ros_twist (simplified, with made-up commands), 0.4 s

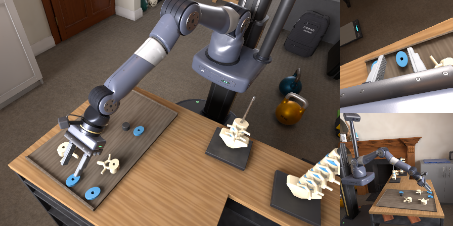R 846 -83 88, 67 0 -74, 0 -100 0, 48. Base. Camera 988 310 716, -59 -35 -73, -59 80 9

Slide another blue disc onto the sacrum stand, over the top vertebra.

twist: {linear: {x: 0.015, y: -0.012, z: -0.025}, angular: {x: 0.01, y: -0.02, z: 0.00}}
gripper: {position: 0.048}
cmd_vel: {linear: {x: 0.000, y: 0.000}, angular: {z: 0.000}}
